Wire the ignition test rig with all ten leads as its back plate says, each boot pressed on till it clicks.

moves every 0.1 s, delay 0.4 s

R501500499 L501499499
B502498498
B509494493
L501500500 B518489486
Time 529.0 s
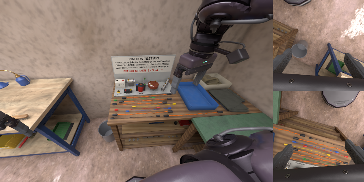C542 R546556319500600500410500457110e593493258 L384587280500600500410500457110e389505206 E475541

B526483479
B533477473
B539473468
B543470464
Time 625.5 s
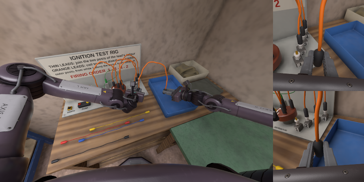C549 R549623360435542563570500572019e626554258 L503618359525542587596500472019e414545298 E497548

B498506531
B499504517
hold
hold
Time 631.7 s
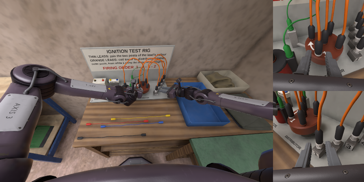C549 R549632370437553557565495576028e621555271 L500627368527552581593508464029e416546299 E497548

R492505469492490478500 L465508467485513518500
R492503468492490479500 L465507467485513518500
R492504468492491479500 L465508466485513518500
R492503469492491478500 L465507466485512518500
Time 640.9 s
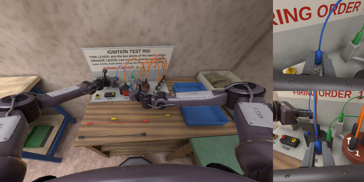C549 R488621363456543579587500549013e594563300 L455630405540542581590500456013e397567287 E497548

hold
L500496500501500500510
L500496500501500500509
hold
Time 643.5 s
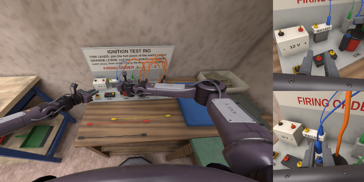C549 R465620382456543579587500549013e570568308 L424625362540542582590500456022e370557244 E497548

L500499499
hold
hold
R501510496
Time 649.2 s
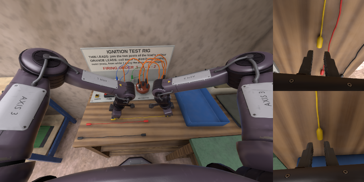C549 R557649327541591503492500600022e582540305 L456648322457590497508500400022e434537302 E497548

R501508501 L499510499
R502516502500500499500 L498519499500499499500
R501519502 L499521500
R500517502 L499518499
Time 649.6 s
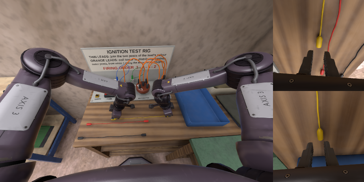C549 R557649327541591503493500600022e582540305 L457648322457590497507500400022e435537302 E497548

R500514500 L499514499
R500509498 L500510499
R500504499
hold
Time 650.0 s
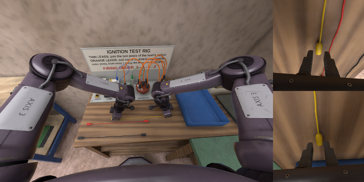C549 R558656328542591503493500600022e580545307 L456656322458591496508500400022e436543303 E497548

hold
R499501499500500500478 L500501498500499500478
hold
hold
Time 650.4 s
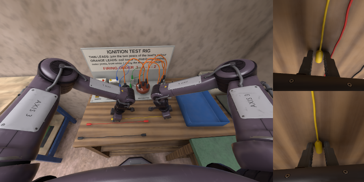C549 R558659329542591503493500600022e579547307 L456659322458591497508500400022e437545304 E497548

hold
hold
L499501500
hold
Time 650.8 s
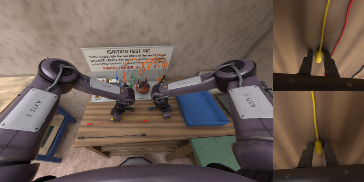C549 R558659329542591503493500600016e579547308 L456659322458591497509500400022e437545304 E497548

hold
R499498499500500504500 L500498500501500495500
R498495499499500510500 L501495500501500490500
R496490499499500517500 L503491500501500483500
R493486497499500522500e550496472 L506487499502500478500
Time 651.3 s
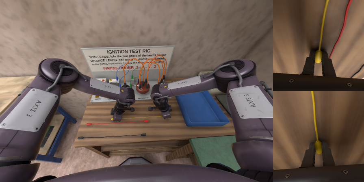C549 R558659329542591503493500600013e579547308 L456659322458591496509500400013e437545304 E497548

R490486497498500525500e552504466 L509486498502500475500
R488487498498500526500 L511487499502500474500
R487488499499501526500 L512487501503500474500
R486487500500502525500 L512487502503499475500e451513470
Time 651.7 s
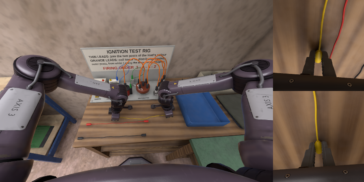C549 R556655328520598502493500600013e595544299 L458655322480598498509500400013e419540299 E497548

R485484503502506522500 L510482506505495477500e458515469
R483481506504511520500 L507477509507490480500
R482478509507515518500 L506472512508486483500
R481475510508519516500 L506469514509483485500
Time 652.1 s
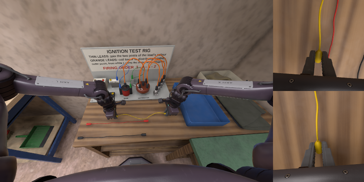C549 R550650329480598500494499600013e613547284 L463650323519598503510501400013e396541287 E497548

R481475511508521515500 L506468515509481486500
R481475512508520515500 L506468516509481486500
R481475513508520515500 L505468516509482486500
R481476513508520514500 L504469517510482487500
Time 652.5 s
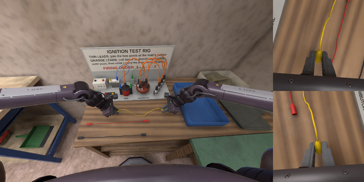C549 R543640333456588516518491598013e621549271 L467638328542588521531508405013e382544273 E497548

R478479515509520514500 L504474519510481486500
R474484517509520515500 L505481522509481486500
R469490519508520515500 L507487527510482486500e503508507
R466494521508520515500e483512534 L507493530510482487500
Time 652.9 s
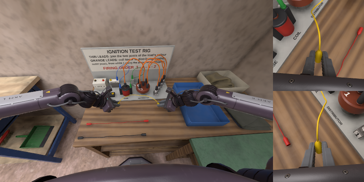C549 R534630339447574541549488586013e625552264 L469624336550574546558511419013e376547264 E497548

R466496521508519514500e478514539 L506496529509483487500
R470497518508517512500 L505498525508485488500
R479498511505512508500 L504498516506489492500
R488499505503507505500 L502498507504494496500
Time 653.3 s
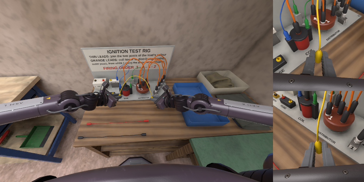C549 R521624348448555566576493565013e621556272 L472617348547555570580507441013e376551265 E497548

R495499501502503502500 L501498502502498498500
hold
L501499499500500500500
hold
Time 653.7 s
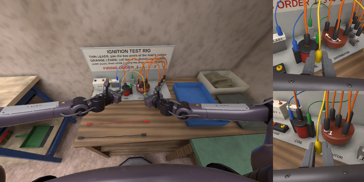C549 R512624353456543579587500549013e613562282 L473617356540543581590500456013e380556270 E497548

hold
B500501500
B500508500
B500521500
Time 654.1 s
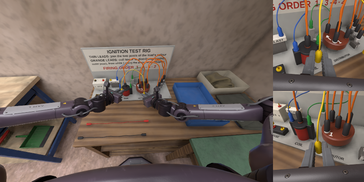C549 R511624354456542579588500548013e613563283 L473617357540542582590500456013e380556270 E497548

B500536500
B500546500
B500551500
B500551500
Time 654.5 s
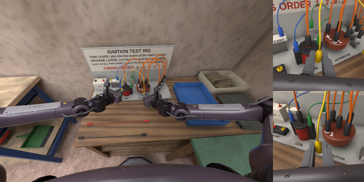C549 R510624353456542579588500548013e610563283 L473617356539542582590500456013e378556270 E497548

B500545499
R504500499 B500534499
B500520500
B500507500
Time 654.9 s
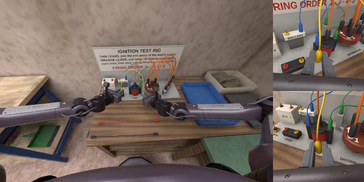C549 R511623354456543579588499548013e614563284 L474617357540542582590499456013e381556270 E497548

hold
hold
hold
hold
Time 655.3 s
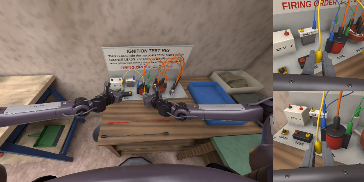C549 R512624354457543579588499548013e615563283 L475617357540542582590499456013e382556271 E497548

hold
hold
hold
hold
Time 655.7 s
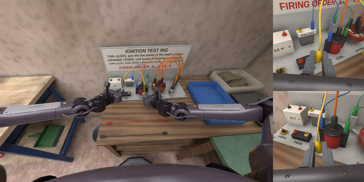C549 R511624353456542579588500548013e612563283 L473617357540542582590500456013e380556270 E497548

L500499509
L499499521
L498499537
L496499551
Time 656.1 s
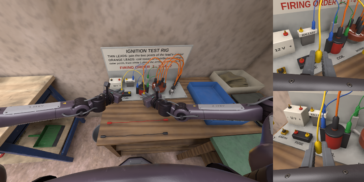C549 R511624353456542579588500548013e613563283 L473617357540542582590500456013e380556270 E497548

R501499499 L496499559e523498527
R501499499 L497499559
R498500504 L500499554
R494502509 L503502547
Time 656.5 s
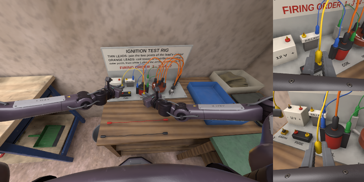C549 R511624354456542579588500548013e613563283 L472617373540542582590500456013e385557277 E497548

R490504516 L507504538
R488505520 L510504528
R490503515 L508504517
R494501507 L504501508
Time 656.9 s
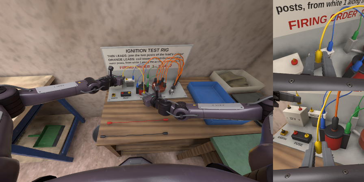C549 R510624356456542579588500548013e611563285 L472617397540542581590500456013e397557288 E497548

R498499502 L502499501
hold
hold
hold
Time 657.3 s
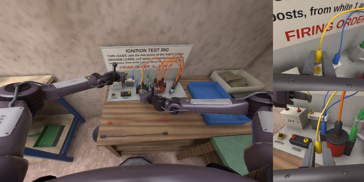C549 R506626362456543579588500548013e607564289 L475619406540542581590500456013e405560293 E497548

hold
hold
L499498499
hold
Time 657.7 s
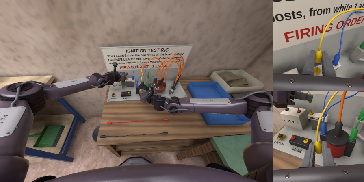C549 R506626363456542579588500548013e606564289 L476619407540542582590500456013e405560293 E497548

hold
hold
L498509498500500501500
L498518497
L499518497
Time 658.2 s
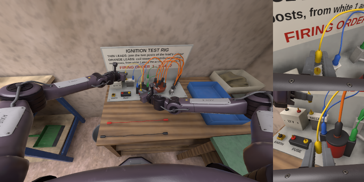C549 R506626363456542579588500548013e606564289 L476619407540542582590500456013e405560293 E497548

L499512498
L500511498
L501513499499499501500
L501522500
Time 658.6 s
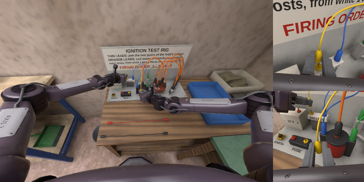C549 R506626363456542579588500548013e606564289 L475625406539542582590500456013e406563294 E497548

L501530501496500502500
L501532501
L501530501
L500521499495501503500e504499502
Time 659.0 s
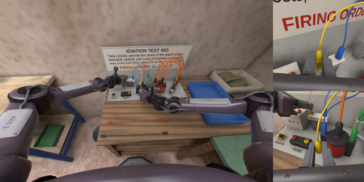C549 R506625364456542580588500548013e607565291 L475626408539540583590500457013e408565296 E497548

L500511498496501503500
L500509498
R500499499 L501509498498500501500
hold
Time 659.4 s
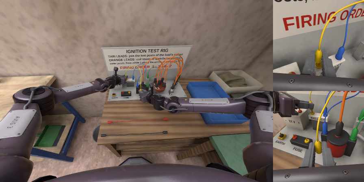C548 R506626364456542579588500548013e606565292 L475627409540539583590500457013e408566297 E497548

hold
hold
hold
hold
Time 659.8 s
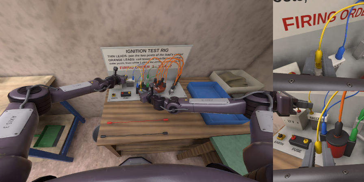C549 R506626364456542579588500548013e606565291 L475627408539540583590500457013e407565295 E497548

L500502498
L501496498
L501491497
L501488496
L500492496
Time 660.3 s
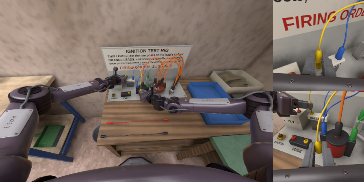C549 R506626363456542579588500548013e606565290 L475627407539541582590500457013e407564295 E497548

hold
hold
hold
hold
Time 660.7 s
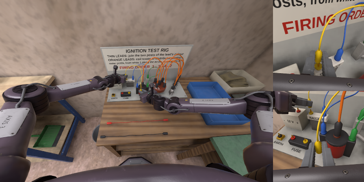C549 R506626363456542579588500548013e606564289 L475624406539542582590500457013e406562293 E497548

hold
hold
L500500499
L500502500
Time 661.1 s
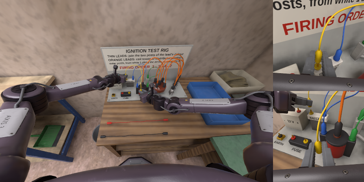C549 R506626363456542579588500548013e606564289 L475624406539542582590500457013e406562293 E497548

L501506500
L501510499
L500512498500501501500
L499512499
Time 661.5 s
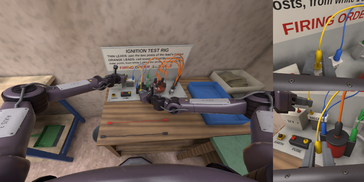C549 R506626363456542579588500548013e606564289 L475624406539542582590500457013e406562294 E497548

L500517501498500501500
L500525502
L500522502
L499519502
